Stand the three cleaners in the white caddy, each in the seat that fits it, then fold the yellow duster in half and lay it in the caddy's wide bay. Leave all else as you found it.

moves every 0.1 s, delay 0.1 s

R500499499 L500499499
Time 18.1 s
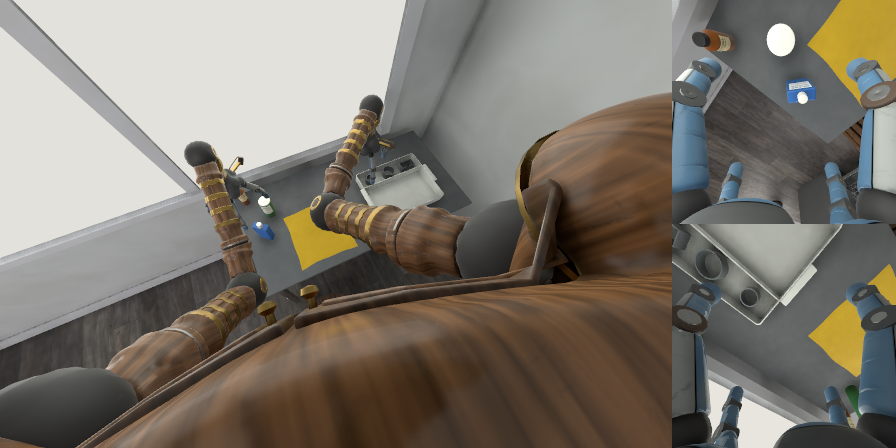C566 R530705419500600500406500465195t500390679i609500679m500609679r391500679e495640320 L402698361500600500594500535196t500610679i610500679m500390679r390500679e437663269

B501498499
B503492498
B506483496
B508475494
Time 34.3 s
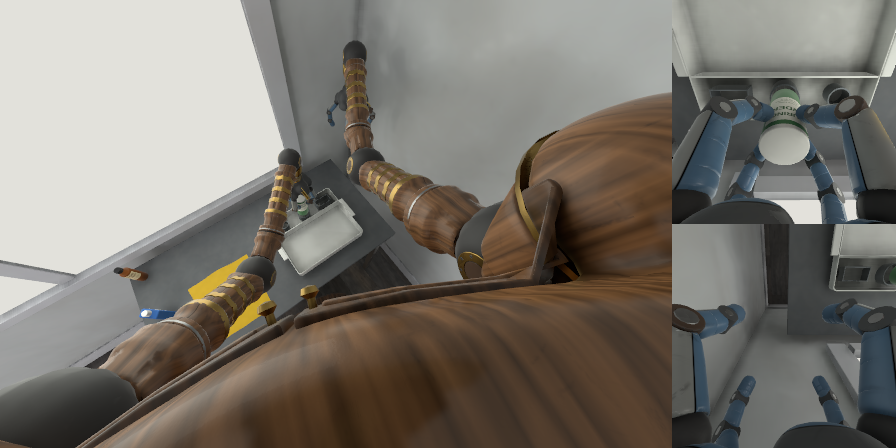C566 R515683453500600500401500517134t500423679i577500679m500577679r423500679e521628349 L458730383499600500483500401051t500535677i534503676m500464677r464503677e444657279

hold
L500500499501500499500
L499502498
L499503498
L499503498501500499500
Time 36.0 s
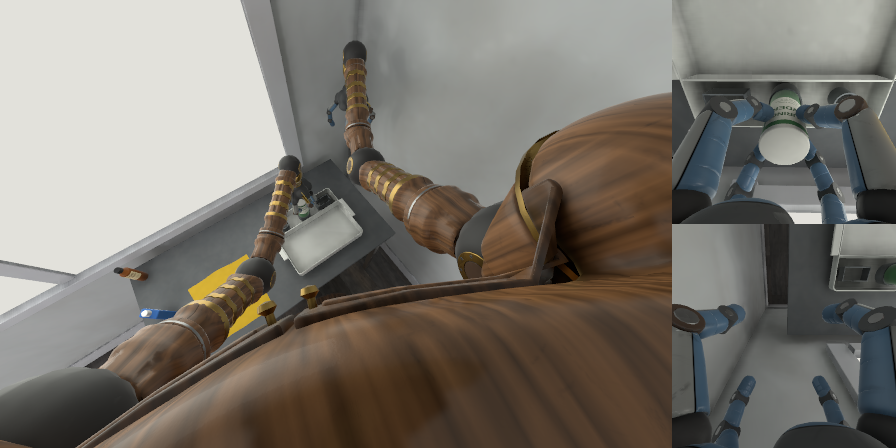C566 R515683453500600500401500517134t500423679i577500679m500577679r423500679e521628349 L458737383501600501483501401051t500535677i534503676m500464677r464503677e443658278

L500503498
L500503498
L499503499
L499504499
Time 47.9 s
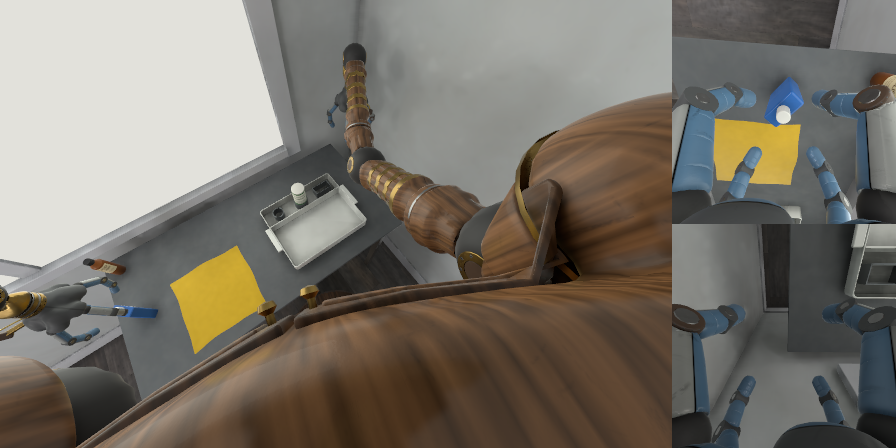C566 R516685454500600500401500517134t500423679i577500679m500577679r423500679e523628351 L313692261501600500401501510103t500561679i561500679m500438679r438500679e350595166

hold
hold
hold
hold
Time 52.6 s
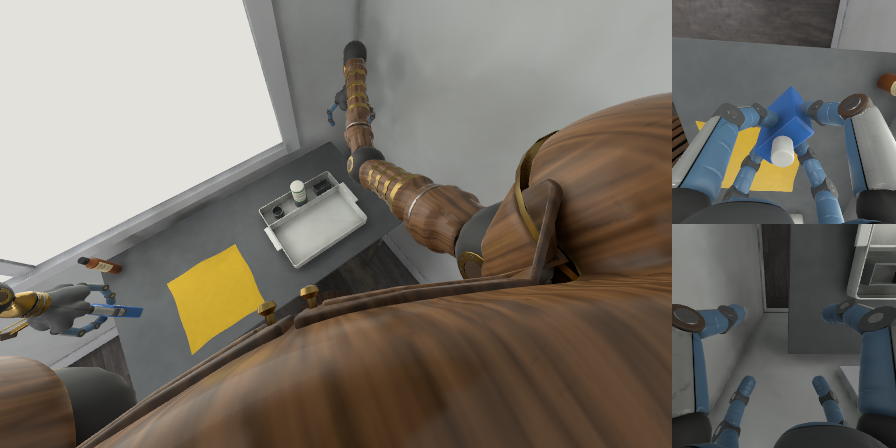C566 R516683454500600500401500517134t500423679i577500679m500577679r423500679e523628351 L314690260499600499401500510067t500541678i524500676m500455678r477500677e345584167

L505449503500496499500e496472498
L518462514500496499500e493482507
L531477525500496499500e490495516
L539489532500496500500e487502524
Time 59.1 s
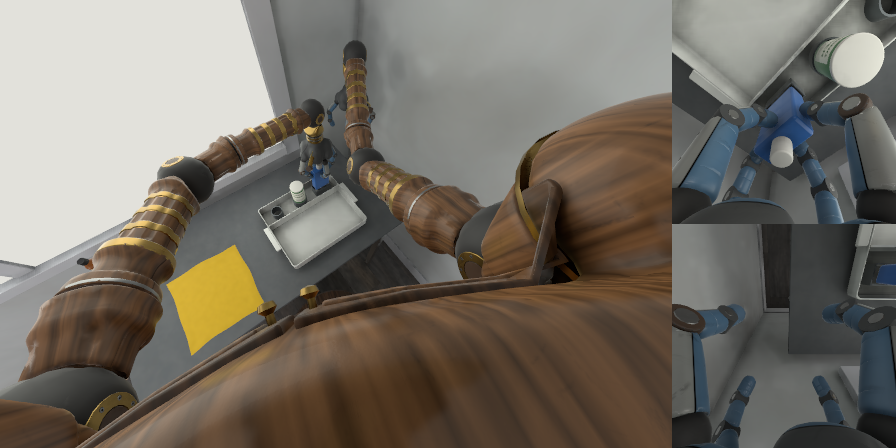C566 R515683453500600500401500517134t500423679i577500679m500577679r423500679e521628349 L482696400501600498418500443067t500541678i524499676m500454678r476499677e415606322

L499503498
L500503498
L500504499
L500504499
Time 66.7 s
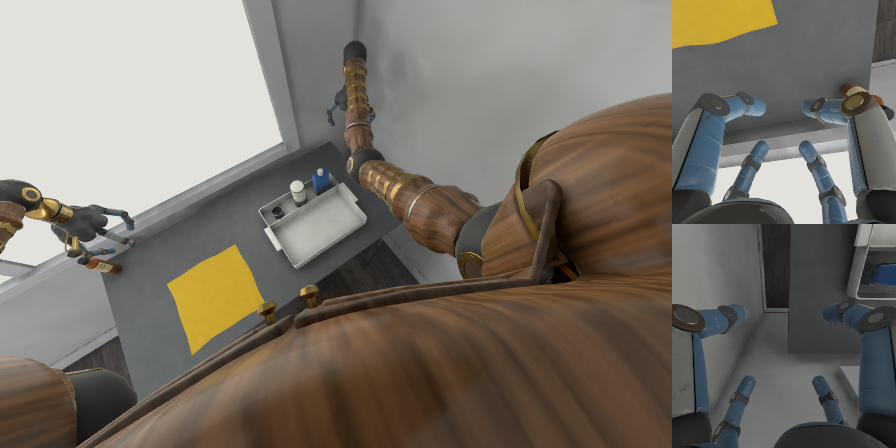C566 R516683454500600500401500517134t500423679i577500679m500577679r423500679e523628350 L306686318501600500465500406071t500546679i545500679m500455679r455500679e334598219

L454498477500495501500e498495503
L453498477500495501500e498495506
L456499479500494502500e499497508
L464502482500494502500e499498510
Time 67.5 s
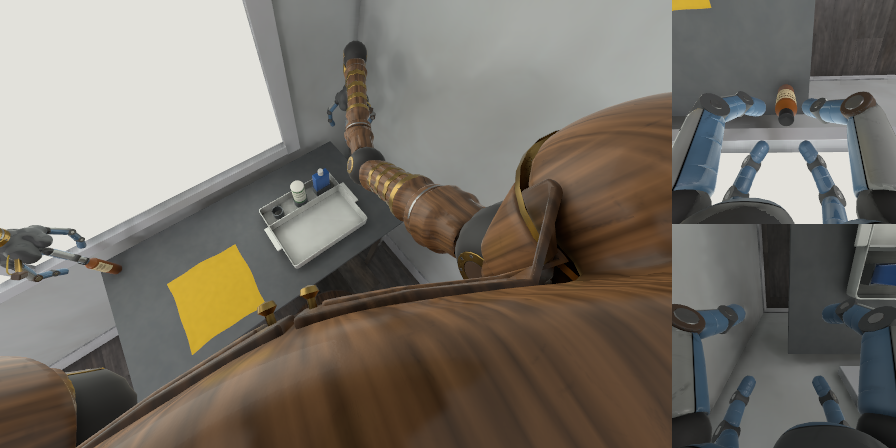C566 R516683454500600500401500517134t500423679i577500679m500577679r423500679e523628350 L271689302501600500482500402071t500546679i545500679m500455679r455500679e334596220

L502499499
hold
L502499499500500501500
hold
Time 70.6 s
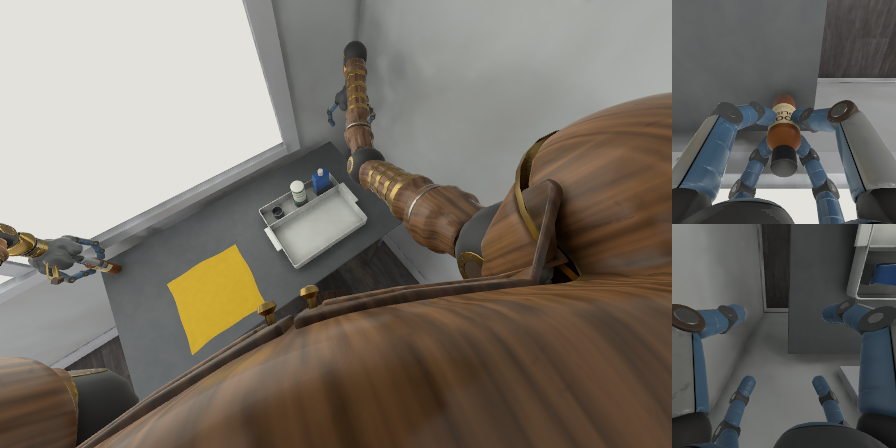C566 R516683454500600500401500517134t500423679i577500679m500577679r423500679e523628350 L271711303500600500483500401035t500527677i527500677m499473677r473500678e338606228

L503497500
L504497500
hold
hold
L502497500
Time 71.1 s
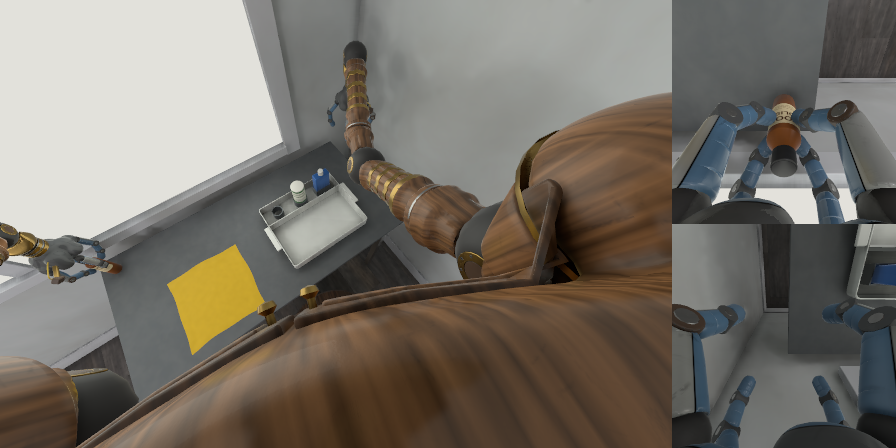C566 R516683454500600500401500517134t500423679i577500679m500577679r423500679e523628350 L271710303500600500483500401035t500527677i527500677m499473677r473500678e337606228

L503489500
L504480500
L509471502
L517466505
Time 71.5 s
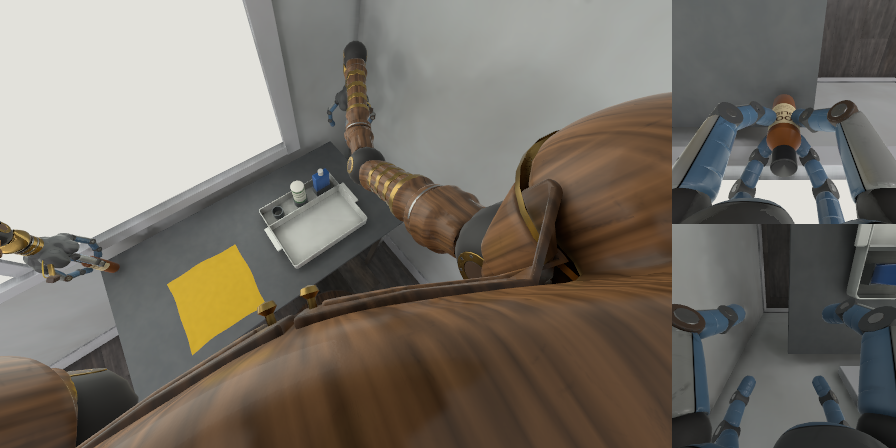C566 R516683454500600500401500517134t500423679i577500679m500577679r423500679e523628350 L272705303500600500483500401035t500527677i527500677m499473677r473500678e337605225

L528466510e494487492
L539471515e496490494
L546480518e499497497
L549487518e500502501
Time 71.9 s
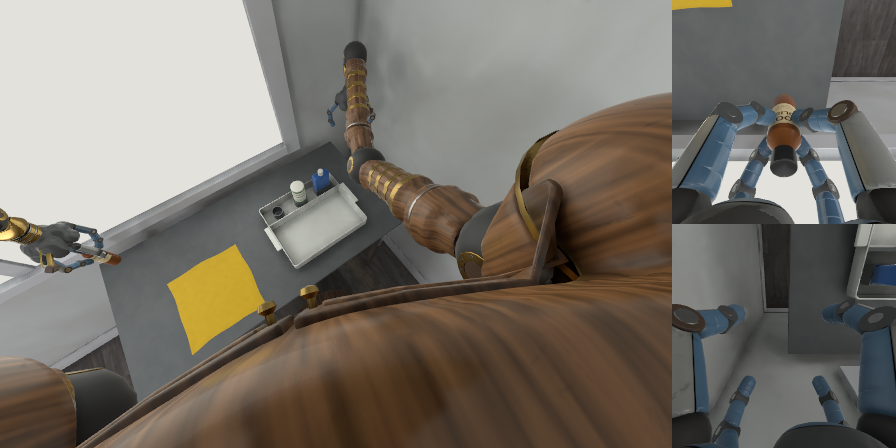C566 R516683454500600500401500517134t500423679i577500679m500577679r423500679e523628350 L286692309499600500483500401035t500527677i527500677m499473677r473500678e335600218

L551493519e501505505
L551497520e502507509
L551499519e502508512
L552498519i465501478r536499476e502508515
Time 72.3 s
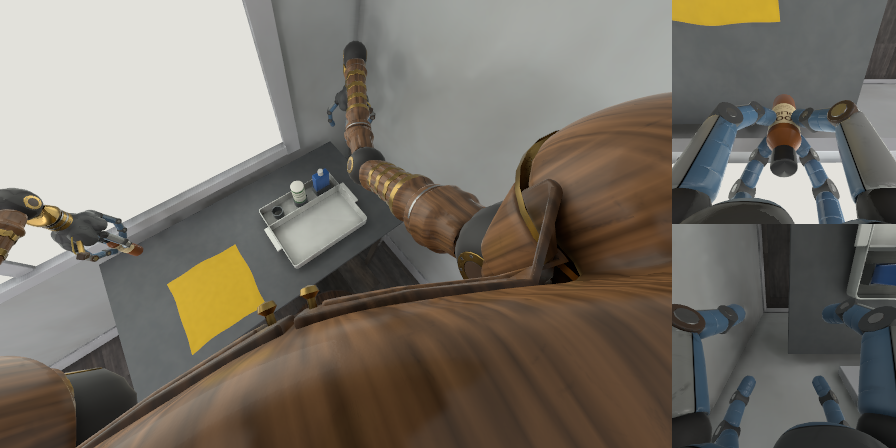C566 R516683454500600500401500517134t500423679i577500679m500577679r423500679e523628350 L307690317499600500483500401035t500527677i527500677m499473677r473500678e335602217

L552498519e503509516
L551499519500500499500e503509518
L551499519e504509520
L551498519e504509522
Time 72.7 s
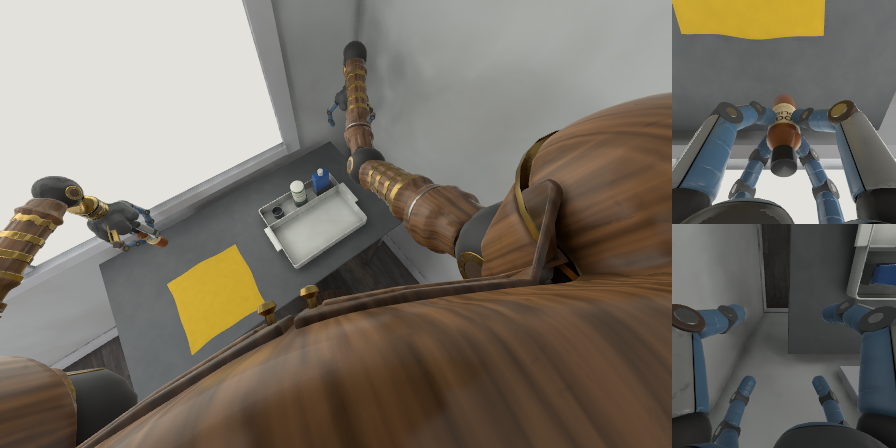C566 R516683454500600500401500517134t500423679i577500679m500577679r423500679e523628350 L329690326499600500483500401035t500527677i527500677m500473677r473500677e337605221

L550498519e504508524
L551499519e505509526
L550498519e506508527
L550498519e508509529
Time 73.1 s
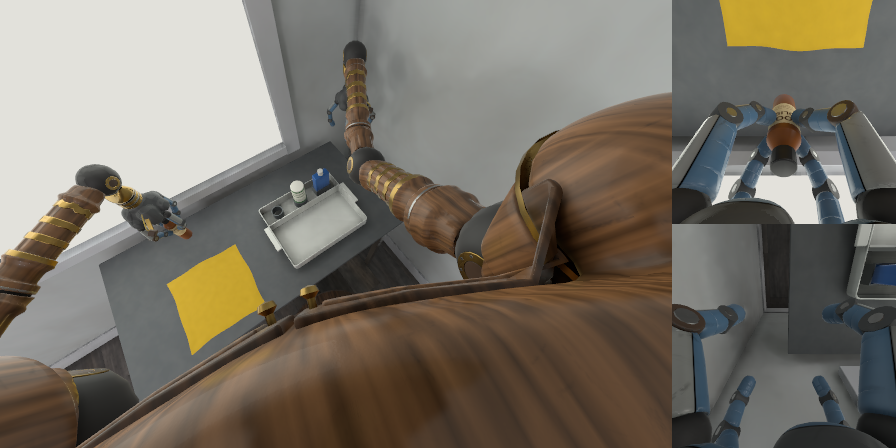C566 R516683454500600500401500517134t500423679i577500679m500577679r423500679e522628350 L351690334500600500483500401035t500527677i527500677m500473677r473500677e338608229

L551498518e509509531
L551499519500500499500e510509533
L551499519e511508534
L551498519
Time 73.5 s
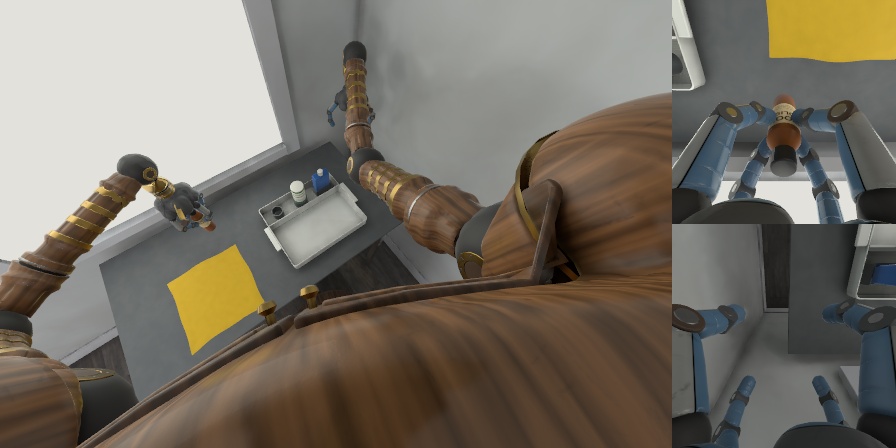C566 R516683454500600500401500517134t500423679i577500679m500577679r423500679e522628350 L373690343500600500484500401035t500527677i527500677m500473677r473500677e342612241

L551498518
L551498518
L551499518e517505538
L550499519
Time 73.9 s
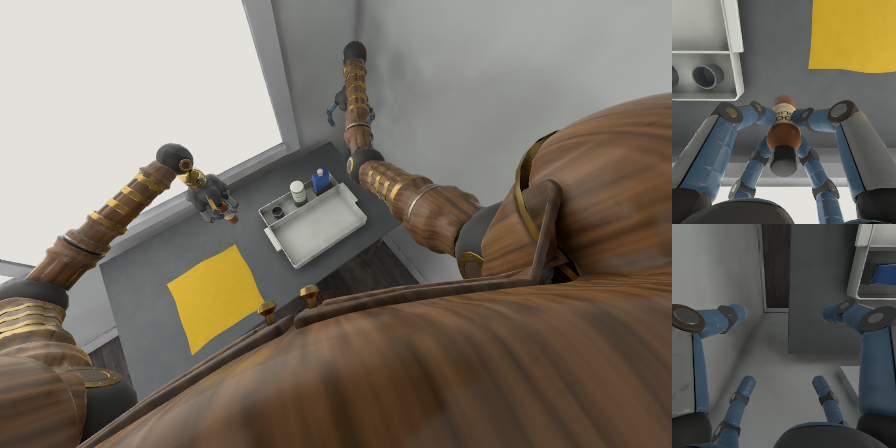C566 R516683453500600500401500517134t500423679i577500679m500577679r423500679e522628350 L395690351500600499484499401035t500527677i527500677m500473677r473500677e348616256

L550499519
L550499519
L549501518e525503538
L547502517e525501536
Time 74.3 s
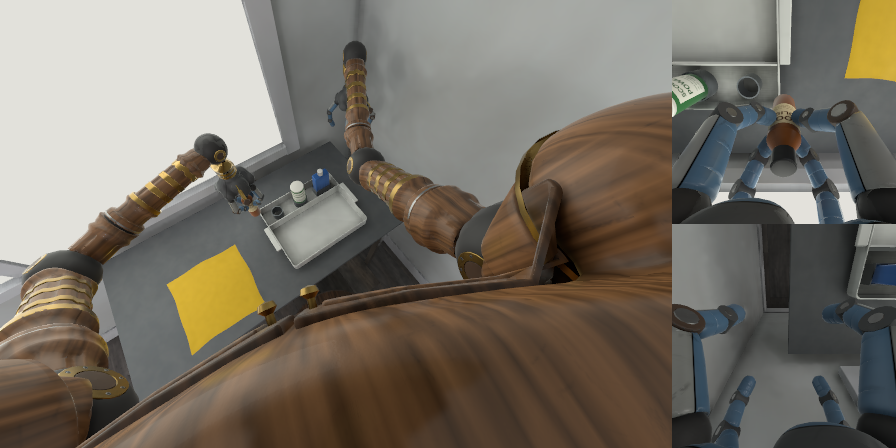C566 R516683453500600500401500517134t500423679i577500679m500577679r423500679e522628349 L417690360500600499484499401035t500527677i527500677m500473677r473500677e357619272

L539504514
L530507510
L518507505
L509506502
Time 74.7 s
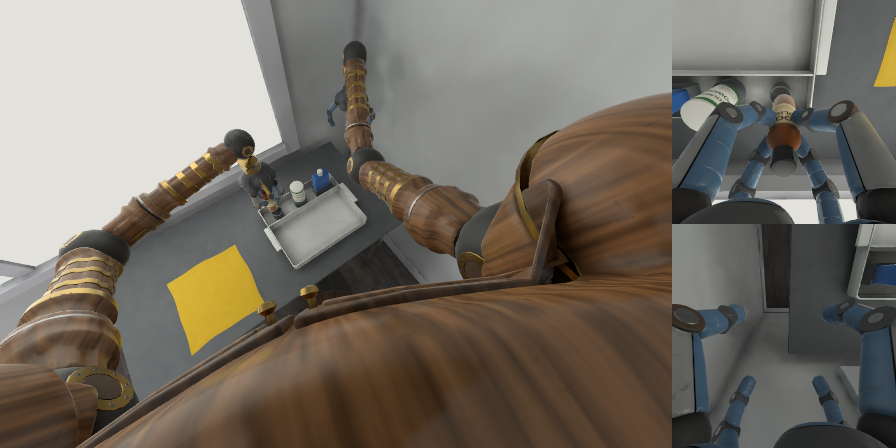C566 R516683453500600500401500517134t500423679i577500679m500577679r423500679e522628349 L432693366500600499483499401035t500527677i527500677m500473677r473500677e366620284

L503504500
hold
hold
hold
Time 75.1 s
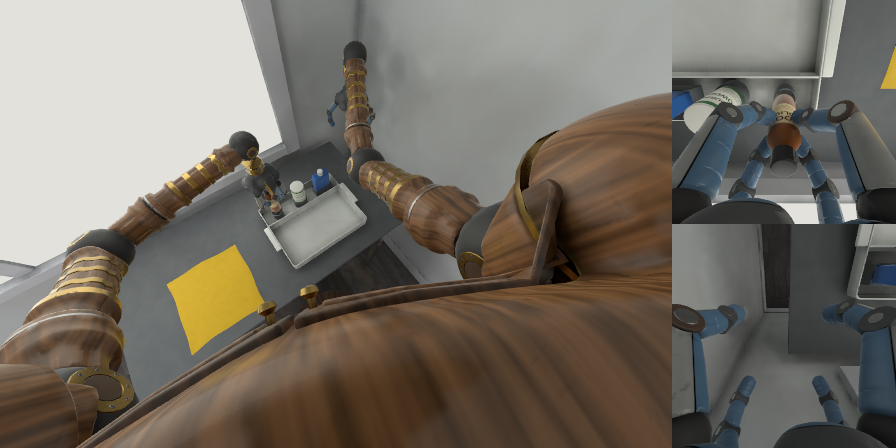C566 R516683453500600500401500517134t500423679i577500679m500577679r423500679e522628349 L434695366500600500483500401035t500527677i527500677m500473677r473500677e369621285

hold
Li465502477m501535478
hold
L499500499
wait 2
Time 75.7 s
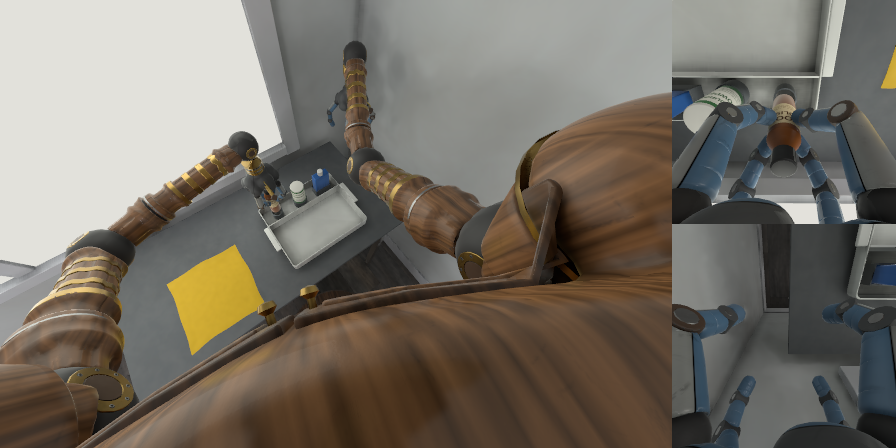C566 R516683453500600500401500517134t500423679i577500679m500577679r423500679e522628349 L433695366501600500483500401035t500527677i527500677m500473677r473500677e368622284

hold
L500499498
L500501498
L501503498
L501504498
L500503498
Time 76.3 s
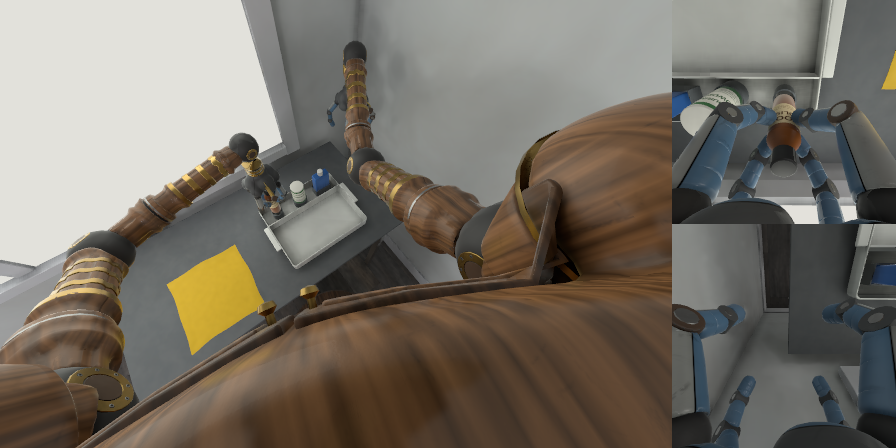C566 R516683453500600500401500517134t500423679i577500679m500577679r423500679e522628349 L434696366501600500483500401035t500527677i527500677m500473677r473500677e369622284

L500503499
L500503499
L500503498
L500503498
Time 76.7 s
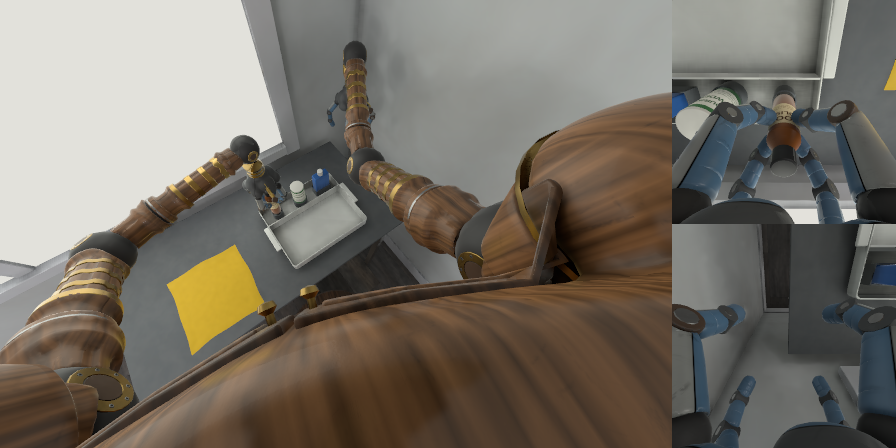C566 R516683453500600500401500517134t500423679i577500679m500577679r423500679e522628349 L433698366501600500483500401035t500527677i527500677m500473677r473500677e369623284

L501504498
L501505499
L500504499
L500504499e502498505
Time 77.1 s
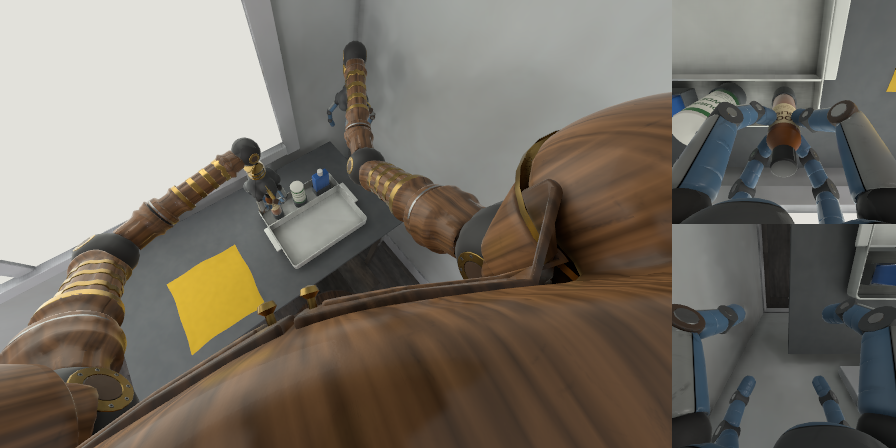C566 R516683453500600500401500517134t500423679i577500679m500577679r423500679e522628349 L433701366501600500483500401035t500527677i527500677m500473677r473500677e369624283

L500504499500500501500
L500504499
L500504498
L500504498
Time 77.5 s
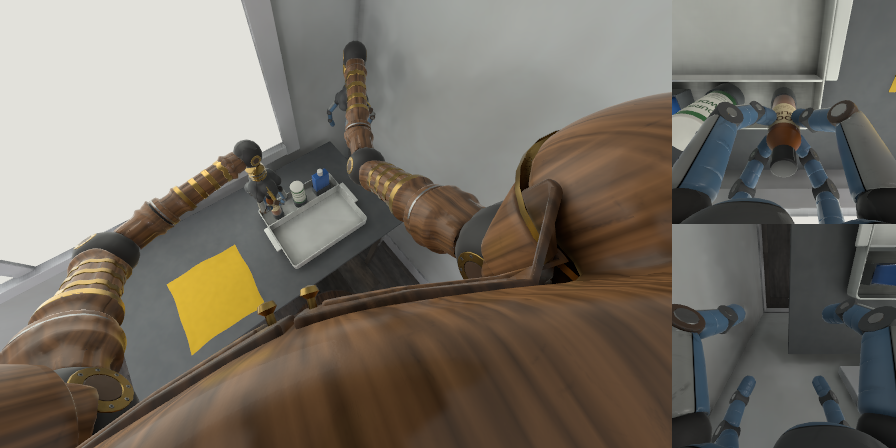C566 R516683453500600500401500517134t500423679i577500679m500577679r423500679e522628349 L433703366500600499483499401035t500527677i527500677m500473677r473500677e370624284

L500504499
L500504499
L501505499
L500505499
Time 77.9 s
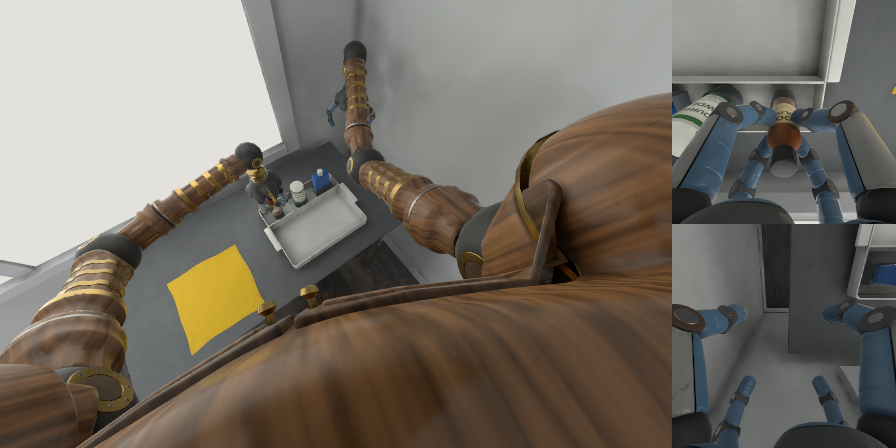C566 R516683453500600500401500517134t500423679i577500679m500577679r423500679e522628349 L433706366500600499483499401035t500527677i527500677m500473677r473500677e371625283

L500504499
L500503499
L500504499
L500504499
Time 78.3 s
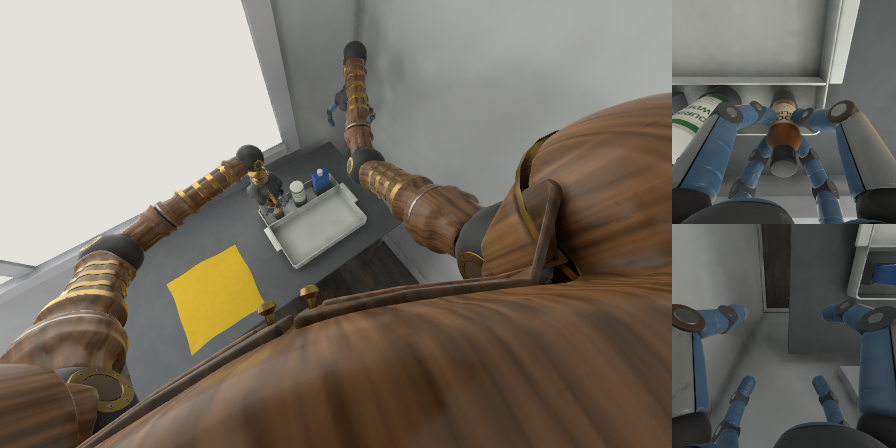C566 R516683453500600500401500517134t500423679i577500679m500577679r423500679e522628349 L433708366500600499483499401035t500527677i527500677m500473677r473500677e371626283

L501504498
L501504498
L500503499
L500501499
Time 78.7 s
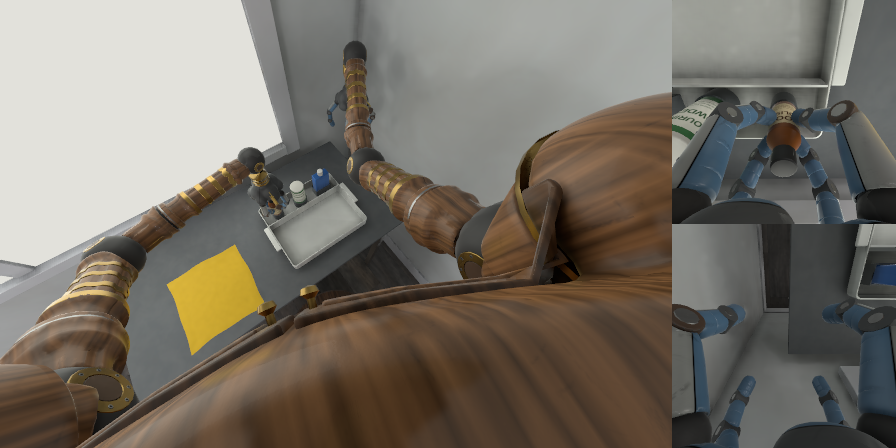C566 R516683453500600500401500517134t500423679i577500679m500577679r423500679e522628349 L433710366500600499483499401035t500527677i527500677m500473677r473500677e372627283

hold
hold
L500499499
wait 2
Li465501477m500534478r536501476
R500499498t500502500i499500500m500499500r501500500 Lt500479488i469501481m500530482r531501480
R494499491t500504500i495500500m500495500r505500500 Lt500491496i486500494m500513494r514500494
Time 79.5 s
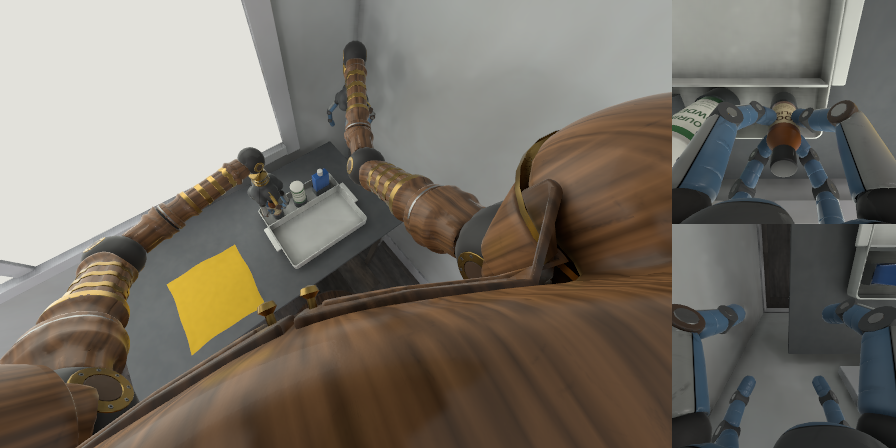C566 R516683453500600500401500517134t500423679i577500679m500577679r423500679e522628349 L433710366500600500483500401035t500527677i527500677m500473677r473500677e372627283

R487499481499500501500t500501500i499500500m500499500r501500500 Lt500501500i500500501m501500500r500499500
R480500471499500502500t500501500 L500491499t500501500i501500500m500499500r499500500
R475501463t500499500m500501500 L500480499t500501500i501500500m500499500r499500500
R471501458499501501500 L500466499t500501499i501500498m500499499r499500499
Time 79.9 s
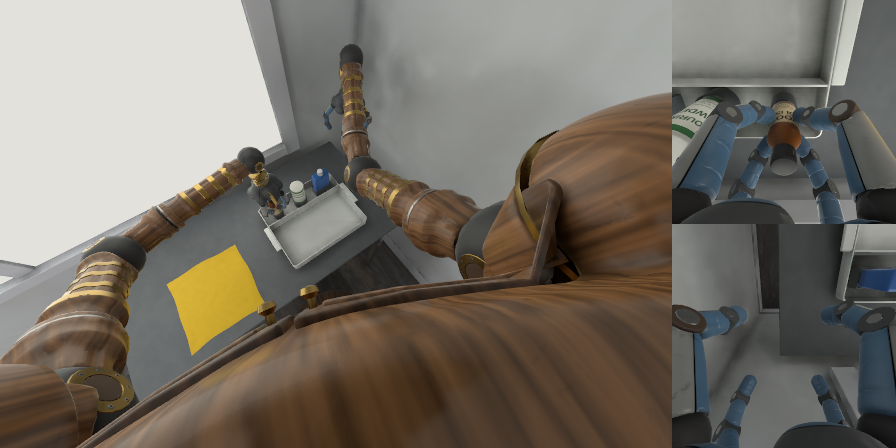C566 R510683446498600499401499517130t500425679i575500679m500575679r425500679e519633344 L433709366500600500483499401039t500529678i529500679m500471678r471500678e371627283

R470501456498501502500 L499456498t500504499i504500499m500496499r496500499e491483508
R470501455 L494455491500501499500t500511500i511500500m500489500r489500500e485483500
R469501456498500501500e486514473 L488461482500501498500t500504501i505500501m500495501r495500501e481488487
R473500462498500501500e476506475 L484475477500500498500t500506501i507500501m500493501r492500501e481495479
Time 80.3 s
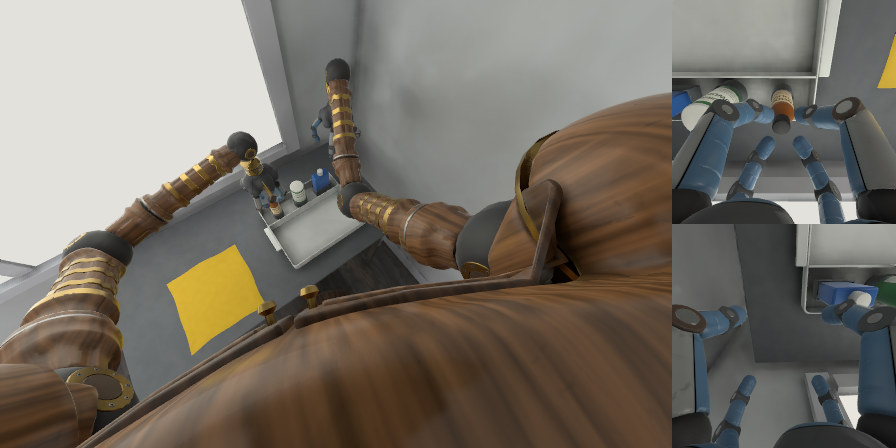C566 R497684428496600499402497518130t500425679i575500679m500575679r425500679e514645329 L432692365500600500483500401048t500534677i533500677m500467677r467500677e366621283

R479500470498500501500e469499478 L483491475500500498500t500509501i510500501m500490501r490500501e483501476
R482501475498500501500e468496481 L483499475500500499500t500515501i515500501m500485501r485500501
R482501475498500501500e470495480 L483500475500500499500t500517501i518500501m500482501r483500501
R479501470498500501500e470495476 L480500470500500499500t500518500i518500500m500482500r482500500
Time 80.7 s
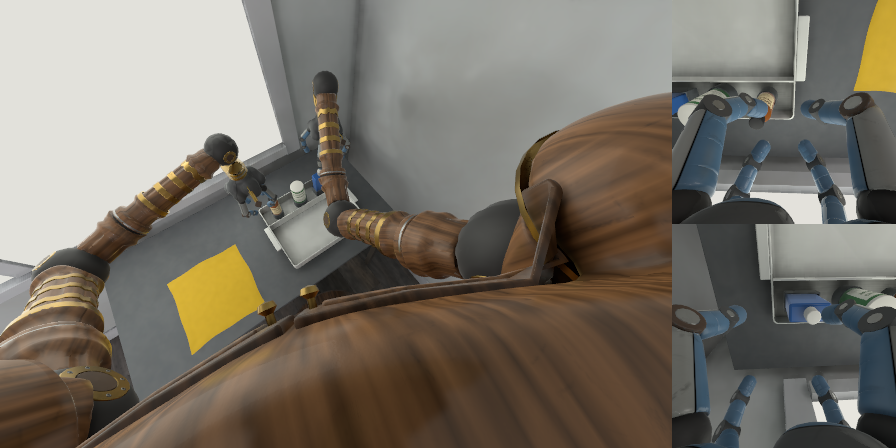C566 R487684414495600498402495518131t500425679i575500679m500575679r425500679e504647318 L425686355503600502483502402071t500546679i545500679m500455679r455500679e358620272

R476500465e471496471 L477500464501501498500t500518500i519500500m500481500r481500500
R473500460499500501500e472497467 L474499460501501498500t500518500i519500500m500481500r481500500
R470501457498500501500e474497465 L472499457501500498500
R469501456e477497464 L471499456501500498500
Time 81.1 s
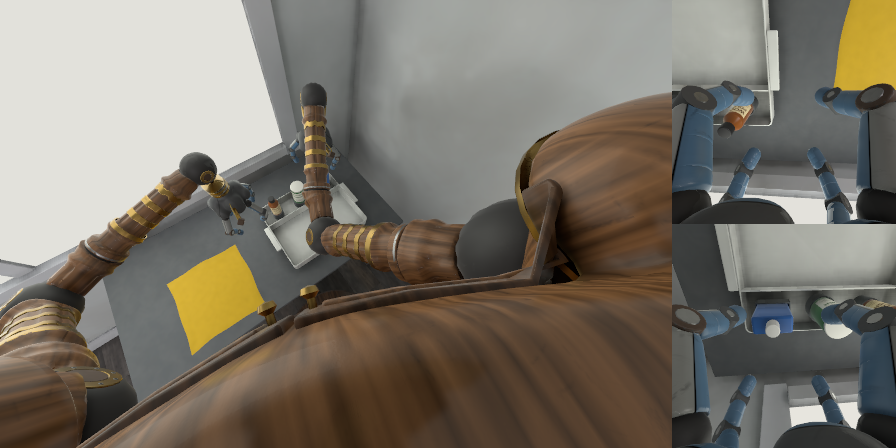C566 R476685399492600496402493518131t500425679i575500679m500575679r425500679e492647303 L415686340506600504482505402117t500569679i567500679m500433679r433500680e350622253

R469501456498500501500e475493462 L470500457500500498500
R469501456e470487460 L470500457500500498500
R469501456498500501500e467481458 L470499457500501498500
R469500456498500501500e466476456 L471499456500501498500
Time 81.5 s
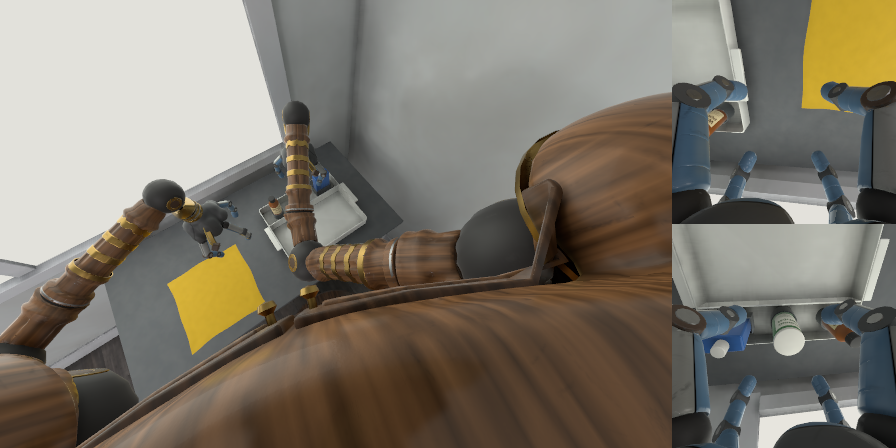C566 R463686381490599495402491519131t500425679i575500679m500575679r425500679e481645285 L401686321509599506482508402130t500575679i575500679m500425679r426500680e345620226

R469500456498500501500e466470456 L471499456501500498500
R469500456e466465455 L470499456501500498500
R469500456499500501500e468461455 L470499456500500498500
R469500456498500501500e474462458 L471499457500500498500
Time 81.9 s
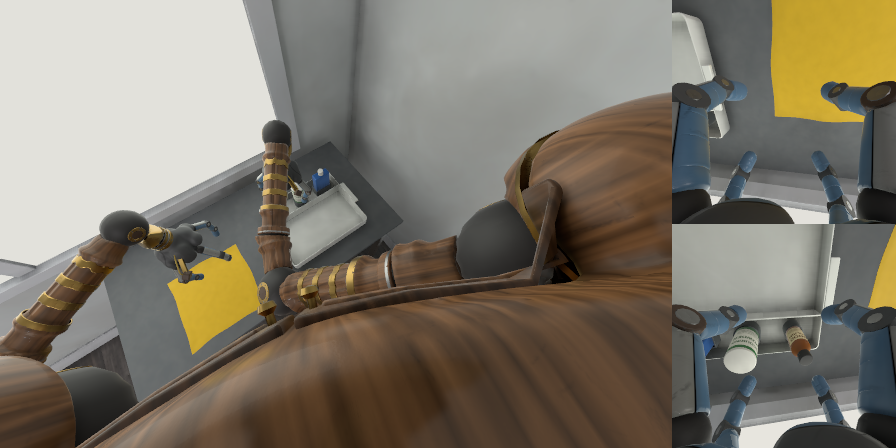C566 R449686362488599493402489519131t500425679i575500679m500575679r425500679e467634264 L388686303512599508481510402130t500575679i575500679m500425679r426500679e345615199

R469500456e486474461 L471499457501500498500
R473501461499500500500e497487468 L475499462501500498500
R480500469499500501500e501494476 L480499469
R483500474e501494481 L483499474500501499500e504476474
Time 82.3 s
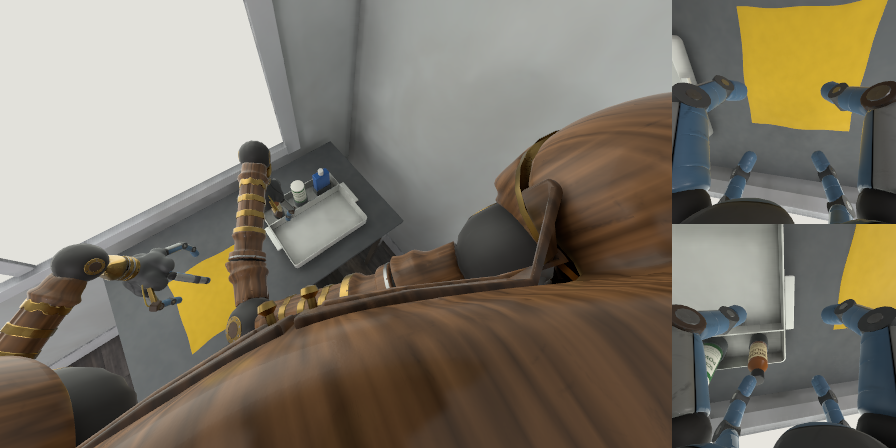C566 R435687344486599491403488520131t500425679i575500679m500575679r425500679e461623247 L375686285516598510482513403130t500575679i575500679m500425679r426500679e350607175

R481500473499500501500 L483503475501501498500e493456480
R476500467499500501500 L480511471501500498500e488442484
R473501461499500501500 L481521471501500498500e488447492
R471500457499500502500 L489535481501500498500e485465510
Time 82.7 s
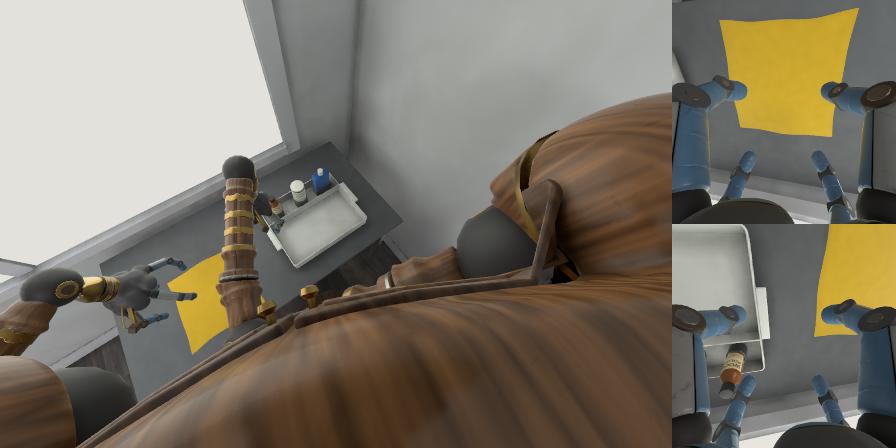C566 R426687331485598490403487520131t500425679i575500679m500575679r425500679e462620237 L367688273518598511481514403130t500575679i575500679m500425679r426500679e349590166

R471501457499500502500 L497546493502500498500e484486522
R470502457499500502500 L500551499502500498500e492511518
R470505457499500502500 L501550500e500528512
R472511457498500502500 L502542499
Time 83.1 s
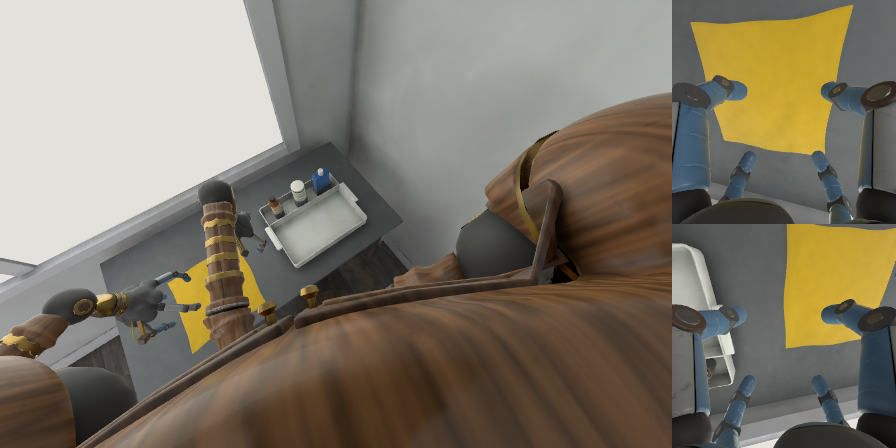C566 R410689310482598489403485520131t500425679i575500679m500575679r425500679e466616221 L364710269522597513482518403130t500575679i575500679m500425679r426500679e344587173

R474520460 L502532499501500500500
R478530467499500502500 L502522499
R483538474499501502500e507507496 L502514500
R488546482499501502500e506510502 L502506500
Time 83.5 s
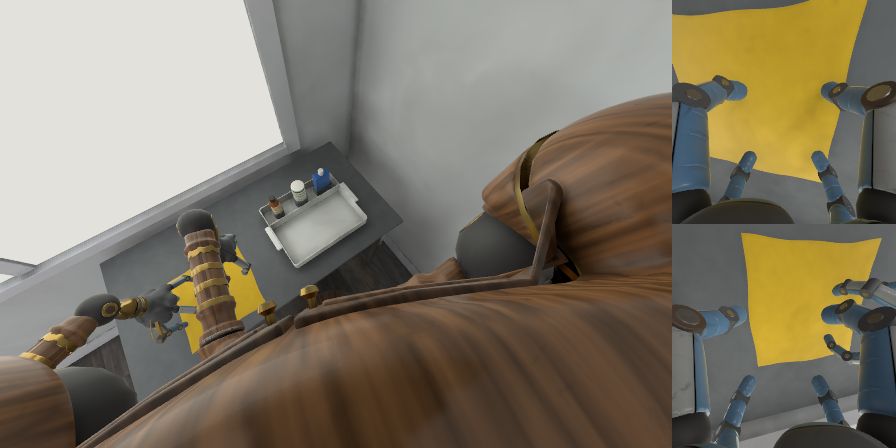C566 R400697296481597487404484521131t500425679i575500679m500575679r425500679e469617217 L364723269523596514482519403130t500575679i575500679m500425679r426500679e345594175

R493548489499500502500e506515508
R498543495e506516510
R501534499500500502500e505514510
R502523500e504509507
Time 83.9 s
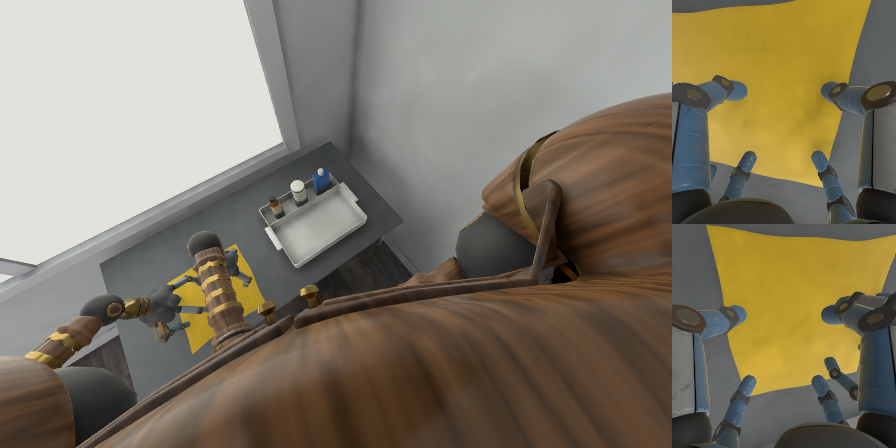C566 R396717290480597486404483522131t500425679i575500679m500575679r425500679e472622220 L364725269523596514482518403130t500575679i575500679m500425679r426500679e346595175

R503514500
R502506500
hold
hold
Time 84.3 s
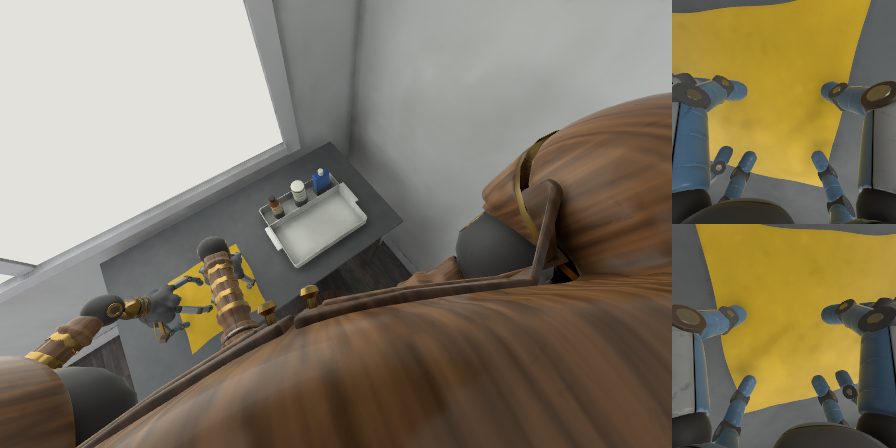C566 R396725289478597486404482522131t500425679i575500679m500575679r425500679e473625222 L364725269523596514482518403130t500575679i575500679m500425679r426500679e345595175

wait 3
R501499501 L502499500
hold
hold
R501500499
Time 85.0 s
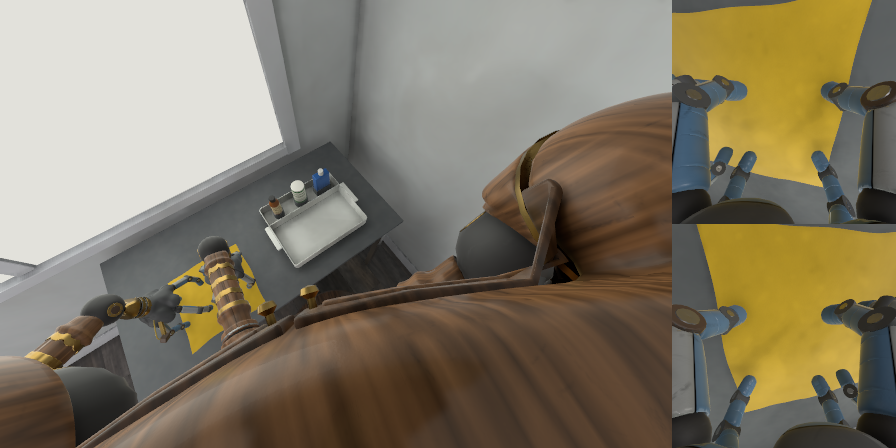C566 R396725290478597486404482522131t500425679i575500679m500575679r425500679e473625222 L364725269523596514482518403130t500575679i575500679m500425679r426500679e345595175

R503503498 L503503499
R506506498500501500500 L505506499500500501500
R505506498 L504506499
R502504499 L502504500
